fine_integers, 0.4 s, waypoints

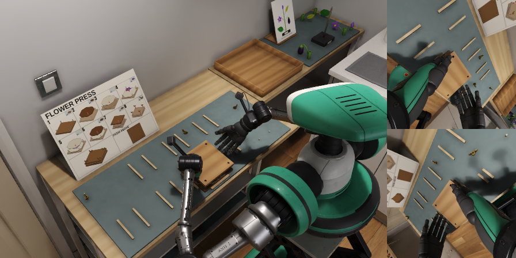R 423 68 150, 21 93 -29, 36 -35 -86, 30, tips 55 104 75, 27 143 97, 4 155 100, -18 146 94, -40 123 85. L 423 132 148, 21 -93 -30, -36 -35 87, 29, tips 56 -104 74, 27 -143 97, 5 -153 102, -18 -145 98, -40 -123 85. Base. Camera -199 753 1173, 51 -48 -71, -68 -73 0
42324,6821,15013,-18802,-2095,-4611,3047,5546,10380,7469,2674,14350,9688,371,15503,10020,-1769,14589,9432,-3973,12322,8468,42276,13170,14837,18847,-2089,4488,2931,5557,-10353,7409,2672,-14310,9703,476,-15258,10238,-1757,-14467,9766,-4000,-12276,8524,0,0,0

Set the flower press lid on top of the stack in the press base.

42240,7188,14868,-18533,-2095,-4559,1500,5556,10422,7496,2692,14297,9722,393,14530,11051,-1766,14271,9875,-3971,12330,8459,42208,12648,14754,18539,-2054,4385,2536,5559,-10356,7401,2666,-14303,9711,359,-14524,11072,-1788,-14045,10213,-4036,-12310,8538,-2,8,0
